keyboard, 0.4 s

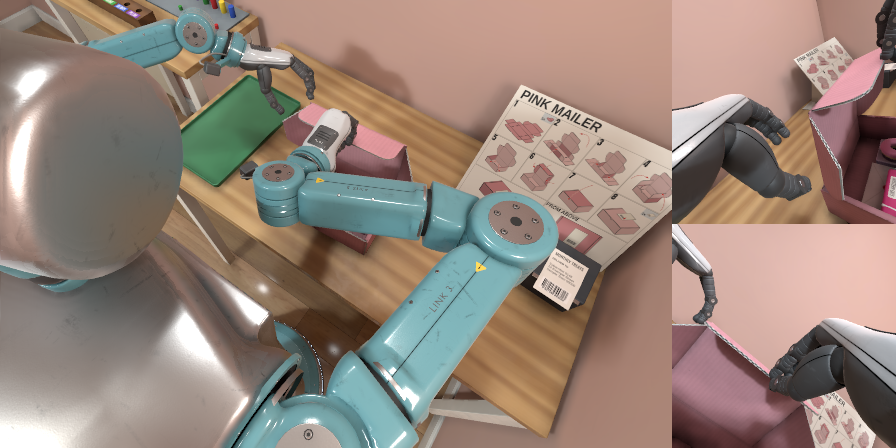R 22 489 419, 29 82 49, 42 -57 71, 0, tips 14 41 124, 21 52 126, 4 51 125. L -78 546 578, 39 87 -29, -89 27 -38, 56, tips 15 -11 124, 21 -82 126, 4 -82 125. Base. Camera 1553, 2 89 45, 100 -2 0

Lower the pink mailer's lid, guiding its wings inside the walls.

R> d25 r47 w7 k6 q3 j5 z55 thumb -1 -26 -1 index 0 26 -1 middle 0 23 -1
